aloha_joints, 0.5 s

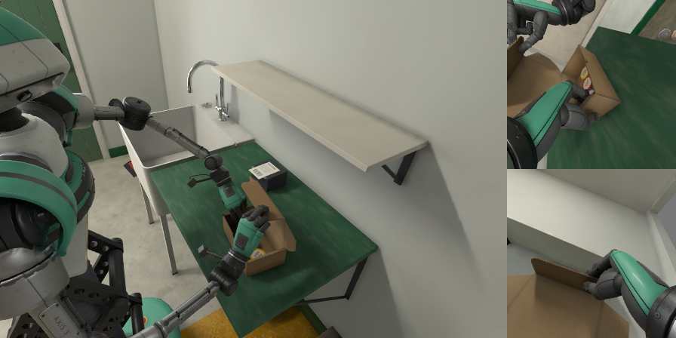R joints 8 28 -31 87 25 48 5, 531 -116 213, 88 48 0, 0 0 100, 0, tips 16 38 124, 25 51 126, 7 50 124, -10 43 56, -22 42 50. L joints 67 36 -94 81 100 -31 -63, 510 45 40, 28 -5 -96, -4 100 -7, 3, tips 15 -41 124, 23 -59 125, 6 -60 124, -10 -43 56, -21 -41 51. Torso joints 371. Base. Camera 234 -643 807, 35 73 -59, 91 -41 5
[1.165, 0.632, -1.635, 1.415, 1.750, -0.541, -1.102, 0.03, 0.015, -0.041, 0.124, 0.023, -0.059, 0.125, 0.006, -0.060, 0.124, -0.010, -0.043, 0.056, -0.021, -0.041, 0.051, 0.148, 0.496, -0.537, 1.512, 0.437, 0.831, 0.082, 0.00, 0.016, 0.038, 0.124, 0.025, 0.051, 0.126, 0.007, 0.050, 0.124, -0.010, 0.043, 0.056, -0.022, 0.042, 0.050, 0.371, 0.000, 0.000, 0.000]

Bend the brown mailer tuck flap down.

[1.157, 0.625, -1.636, 1.400, 1.755, -0.545, -1.112, 0.00, 0.019, -0.070, 0.108, 0.021, -0.042, 0.119, 0.005, -0.048, 0.119, -0.010, -0.043, 0.056, -0.021, -0.042, 0.051, 0.180, 0.452, -0.580, 1.337, 0.396, 0.963, 0.109, 0.08, 0.016, 0.030, 0.124, 0.024, 0.057, 0.126, 0.006, 0.057, 0.123, -0.010, 0.043, 0.058, -0.022, 0.041, 0.052, 0.370, 0.000, 0.000, 0.000]
